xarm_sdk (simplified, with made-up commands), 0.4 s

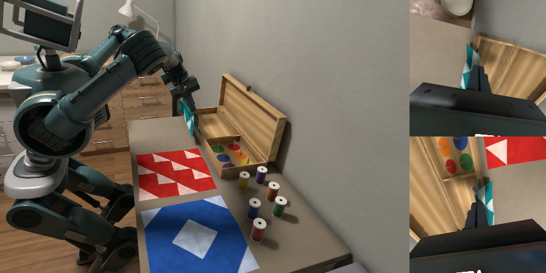R 484 5 960, 38 1 -93, -92 -2 -38, 2. L 478 194 961, 38 0 -92, 92 1 38, 2. Base. Camera 249 -860 1354, 28 82 -51, 95 -29 5
right.set_servo_cartesian([484.4, 5.2, 959.8, -157.7, -0.2, -88.6])
right.set_gripper_position(14)
left.set_servo_cartesian([478.3, 193.6, 960.5, 157.6, 0.2, 90.5])
left.set_gripper_position(14)
base.move(0.0, 0.0, 0.0)

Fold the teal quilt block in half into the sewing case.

right.set_servo_cartesian([487.9, 5.5, 943.2, -158.3, 0.0, -88.7])
right.set_gripper_position(0)
left.set_servo_cartesian([481.5, 193.2, 943.4, 158.3, 0.1, 90.4])
left.set_gripper_position(0)
base.move(0.2, 0.0, 0.0)
